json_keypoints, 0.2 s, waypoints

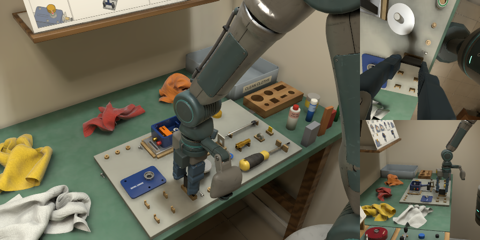R 409 41 60, 0 3 -100, -99 12 0, 43. Base. Camera 13 436 695, 59 -53 -60, -66 -75 0
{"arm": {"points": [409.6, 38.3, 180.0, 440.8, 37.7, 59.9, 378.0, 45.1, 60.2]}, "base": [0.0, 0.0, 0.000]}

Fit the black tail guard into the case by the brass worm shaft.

{"arm": {"points": [433.3, 35.5, 196.3, 463.8, 34.0, 76.2, 402.7, 41.1, 76.3]}}
